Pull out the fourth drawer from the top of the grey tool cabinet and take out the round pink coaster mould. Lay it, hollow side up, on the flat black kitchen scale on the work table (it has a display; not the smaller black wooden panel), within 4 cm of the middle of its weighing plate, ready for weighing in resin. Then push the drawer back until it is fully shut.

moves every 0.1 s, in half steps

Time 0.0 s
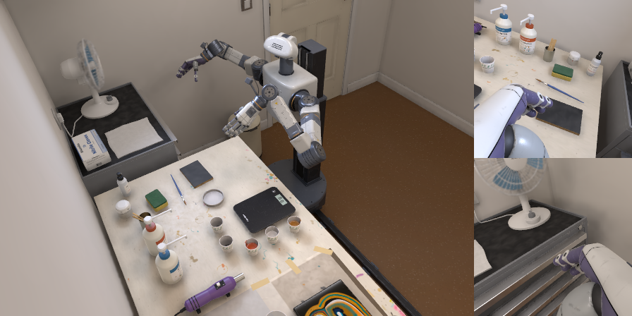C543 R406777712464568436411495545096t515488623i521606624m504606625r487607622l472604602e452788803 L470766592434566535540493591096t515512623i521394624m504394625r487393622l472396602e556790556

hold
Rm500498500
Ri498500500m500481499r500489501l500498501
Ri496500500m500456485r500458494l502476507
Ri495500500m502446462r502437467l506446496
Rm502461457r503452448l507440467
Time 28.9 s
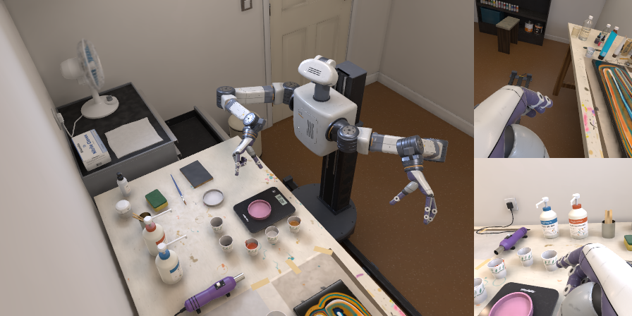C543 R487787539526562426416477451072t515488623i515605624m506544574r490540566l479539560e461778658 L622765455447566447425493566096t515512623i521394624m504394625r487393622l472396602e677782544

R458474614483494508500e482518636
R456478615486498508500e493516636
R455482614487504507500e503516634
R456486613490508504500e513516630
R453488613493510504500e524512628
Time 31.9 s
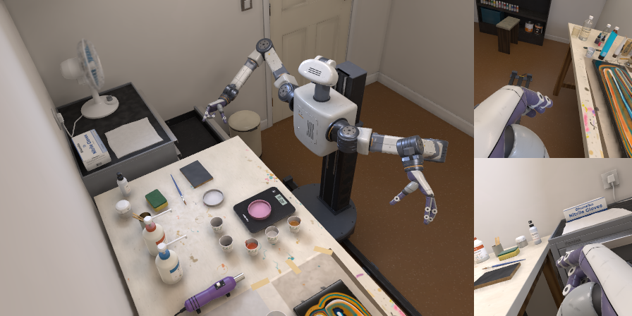C543 R442811656503541409408466482072t515488623i515605624m506544574r490540566l479539560e516766753 L622765455447566447425493566096t515512623i521394624m504394625r487393622l472396602e677782544

R479582593497502494500
R483580592499504496500
R489582592501506499500
R493582593504506499500
R499584591506508500500
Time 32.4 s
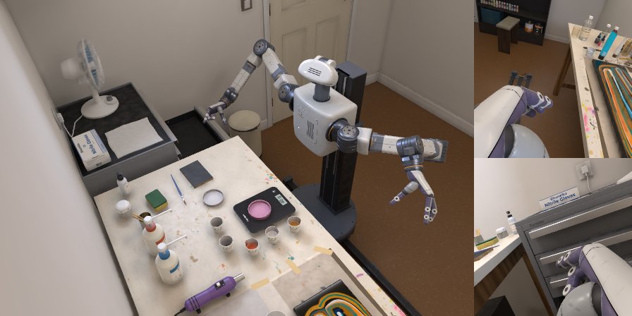C543 R439831679501541409406469485072t515488623i515605624m506544574r490540566l479539560e514766752 L622765455447566447425493566096t515512623i521394624m504394625r487393622l472396602e677782544

R506584589507510501500
R515584586508512503500
R522582585510514504500
R530584585513516507500
R536584582514516509500
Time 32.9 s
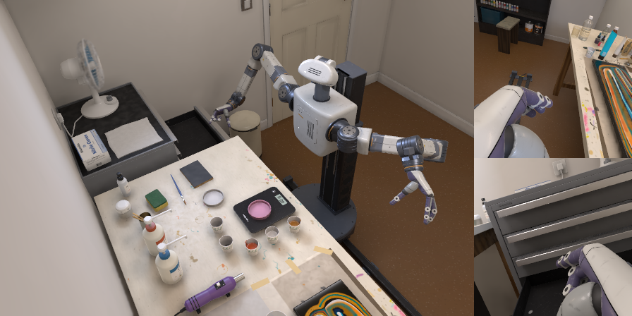C543 R444852701489548413406466493072t515488623i515605624m506544574r490540566l479539560e512770753 L622765455447566447425493566096t515512623i521394624m504394625r487393622l472396602e677782544

R543582581515518510500
R549582575517520512500
R553582574520522514500
R556582571520522514500
R556582574521522513500
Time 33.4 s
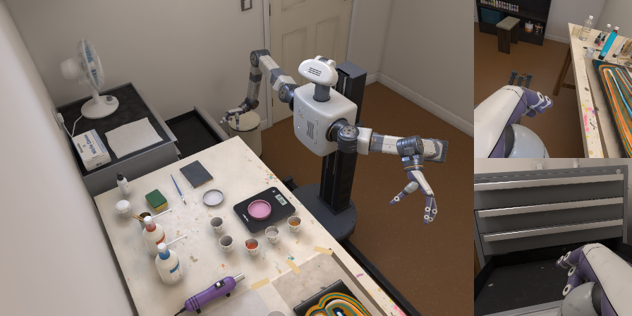C543 R456872720469558425410456504072t515488623i515605624m506544574r490540566l479539560e508778753 L622765455447566447425493566096t515512623i521394624m504394625r487393622l472396602e677782544

R556582571520522512500
R553580568518520513500
R545574560518520513500
R522566540515516510500
R497556514508510506500
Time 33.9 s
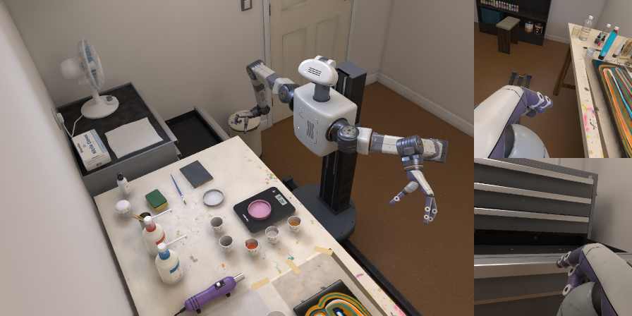C543 R465891734452564440416446510072t515488623i515605624m506544574r490540566l479539560e502795750 L622765455447566447425493566096t515512623i521394624m504394625r487393622l472396602e677782544

R475542491503504503500
R466530483
R472516486
R487506493
hold
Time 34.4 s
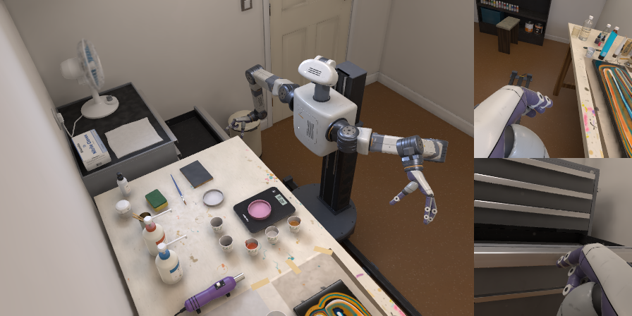C543 R460896732451564441417446510072t515488623i515605624m506544574r490540566l479539560e500802748 L622765455447566447425493566096t515512623i521394624m504394625r487393622l472396602e677782544

hold
hold
R490500496500502500500
R480500488
R468500481
R461500477
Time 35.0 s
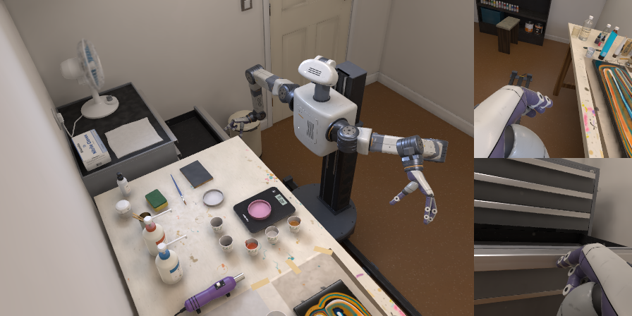C543 R457896730450564442417446511071t515488623i515604624m506544574r490540566l479539560e500801748 L622765455447566447425493566096t515512623i521394624m504394625r487393622l472396602e677782544

R440500464
R420502452i501503499
R406502444
R400502441i501504499
R399500439
